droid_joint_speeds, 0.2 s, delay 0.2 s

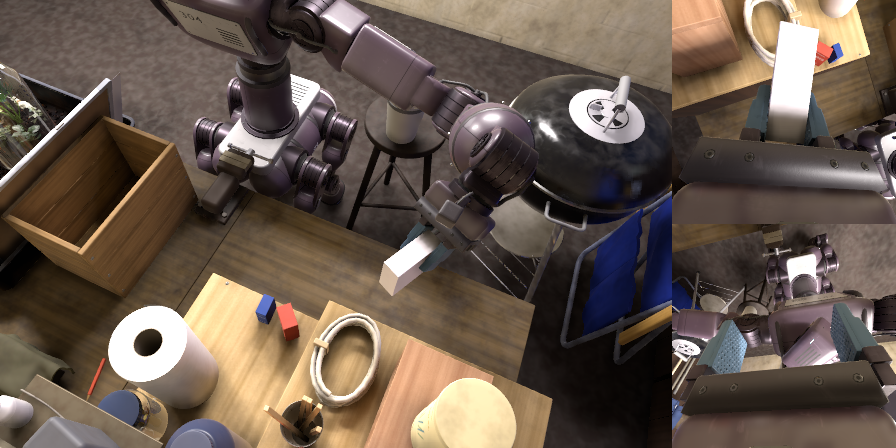R joints 159 41 -66 91 -39 106 -80, 382 74 633, 0 0 -100, 0 -100 0, 94. L joints 26 80 39 83 94 -90 -29, 611 636 392, 63 -31 -71, -45 -89 -1, 30. Torso joints 148. Camera 948 637 995, -47 -19 -86, -42 91 2

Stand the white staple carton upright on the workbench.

[0.01, 0.01, 0.01, 0.02, 0.01, -0.01, 0.02, 0.00, -0.12, -0.29, 0.00, -0.09, 0.16, -0.25, -0.85, 1.00, 0.002]
